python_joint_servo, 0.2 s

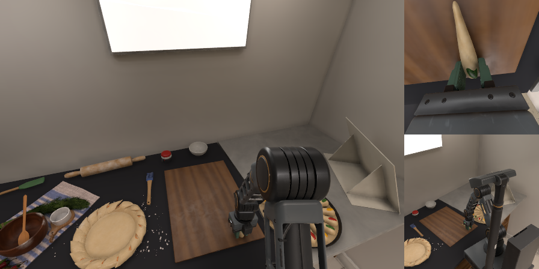R joints 5 30 126 0 24 -15, 413 -30 24, -1 0 -100, 17 -98 0, 28. Torso joints 590. Base. Camera 29 158 739, 84 -8 -54, -9 -100 0
arm.servo_j([0.083, 0.529, 2.202, -0.005, 0.423, -0.253])
arm.gripper.move(0.028)
torso.move(0.590)
base.move(0.000, 0.000, 0.000)

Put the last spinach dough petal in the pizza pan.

arm.servo_j([0.086, 0.481, 2.208, -0.004, 0.464, -0.257])
arm.gripper.move(0.026)
